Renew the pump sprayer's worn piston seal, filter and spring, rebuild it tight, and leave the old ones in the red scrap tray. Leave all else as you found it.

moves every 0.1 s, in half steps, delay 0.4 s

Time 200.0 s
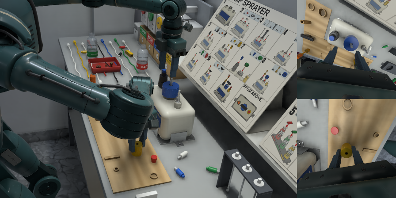C530 R502667459500600500426500432033e496590388 L523623506500600500559500419051e457568539

L447512528500402500500e468500554
R502496501 L447514528498400499500e469502550
R501472503500498500500 L447514528498400499500e468504548
R504444506500494500500 L447516528500402500500e467504543
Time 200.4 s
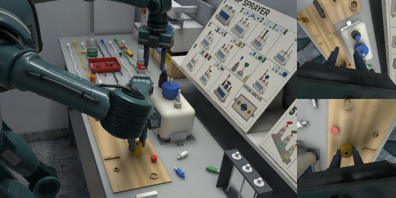C530 R502667459500600500426500432032e495590388 L512622512501600500598499479046e451567554

R516418514500480500500 L448518526500402500500e466504541
R531404526500464500500 L448518526500402500500e465500538
R540402536500450500500 L447518528500402500500
R545410540500442500500 L449518529500402500500
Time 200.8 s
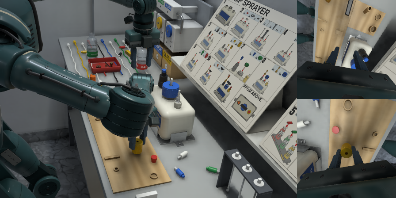C530 R502663460500600500427500431032e496588388 L500625518501600500587499550046e444567565

R550418545499436502500 L450520527498402499500
R553424547499432502500 L448522526498402499500e457508536
R554428549500428500500 L447522528500402500500e455506535
R554434549501426498500 L447522528500404500500e458506529
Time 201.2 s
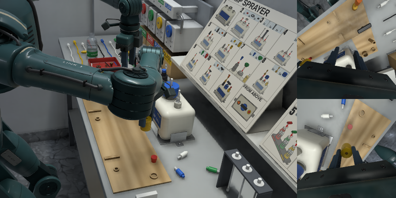C530 R509643465500600501450501413032e498580390 L489629523501600501532499595046e436568574

R556442550501424498500 L448524526500404500500e456508529
R558448551500424500500 L450524527500402500500e454512528
R560460551500424500500 L449524529500402500500e453512525
R555476548500426500500 L447524528500404500500e451512525
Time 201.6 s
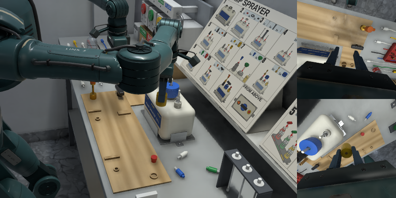C530 R519629474499600500492500400032e500572402 L479632528501600500469500595046e427569582

R539506533501446498500 L448524526500406500500e449512524
R523526519501468498500 L453522524500410500500e450510520
R512524509501486498500 L462518518500426500500
L472514513500446500500
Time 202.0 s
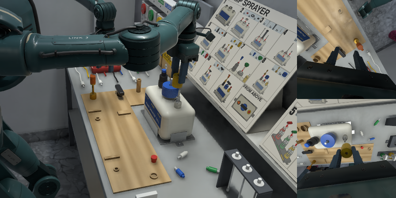C530 R532617487499600500553501415032e500567417 L467638535500600500410500544046e417572588

L485508507500472500500
L495502502500490500500
hold
hold
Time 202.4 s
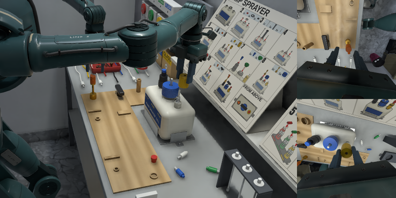C530 R537620491500600500569500428032e499569426 L457643539500600500401500485046e406574592

R498500499
R497502497
R496502494
R494502494
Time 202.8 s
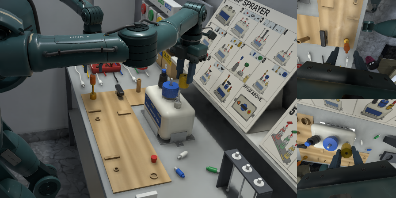C530 R537620491500600500569500428032e499569426 L456643540500600500403500477046e404575592

R492502493
R492502493
R492502493
R494502494
